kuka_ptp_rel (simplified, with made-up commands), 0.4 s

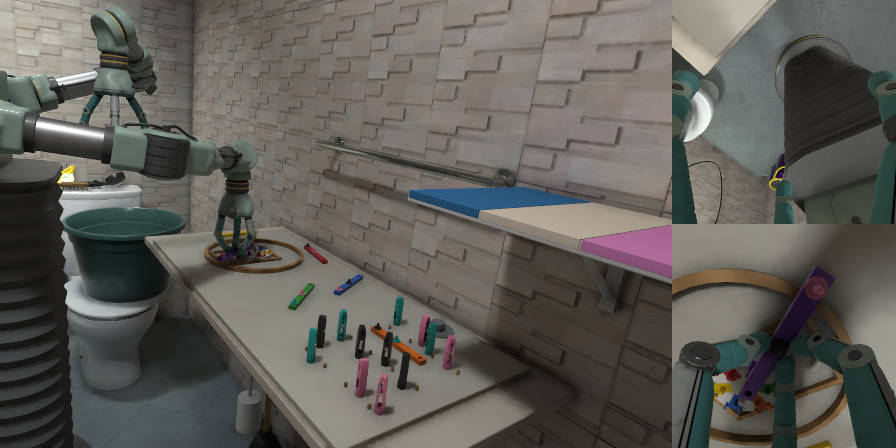R joints 83 6 -90 58 -129 104 69, 604 -32 897, 0 -1 -100, -64 77 -1, 16, tips 0 -21 147, 13 7 145, -10 7 146. L joints 107 20 -68 121 -110 132 -31, 326 55 1166, 0 0 -100, 0 -100 0, 142, tips 0 82 147, 71 -41 147, -71 -41 147. Torso joints 382. Base. Camera 333 -1162 1279, 43 87 -25, 90 -42 10

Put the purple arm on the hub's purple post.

R: PTP_REL {A1 -0.65, A2 -0.17, A3 -0.35, A4 0.04, A5 -0.58, A6 -0.52, A7 0.83}
R: GRIP(1.2)
